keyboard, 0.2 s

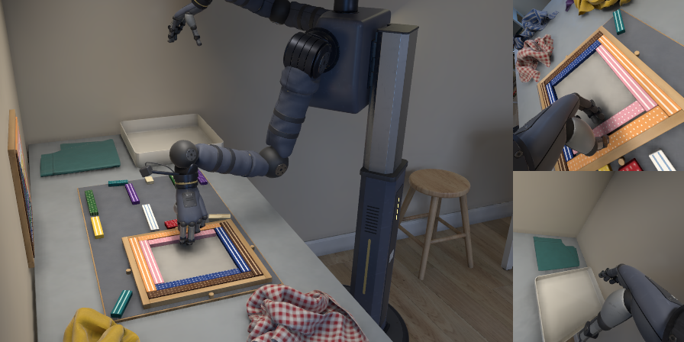R -243 374 1952, 0 100 0, -88 0 47, 96, tips 15 -12 123, 21 106 124, 4 106 125, -13 107 122, -28 104 102. L -188 767 1314, -15 93 34, -33 -37 87, 29, tips 15 -24 125, 23 -68 126, 6 -68 126, -10 -41 63, -22 -40 57. Base. Camera 804, 1 40 91, 100 -1 0

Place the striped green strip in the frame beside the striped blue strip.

L> z3 thumb 0 -1 0 ring 0 0 2 little 0 0 2
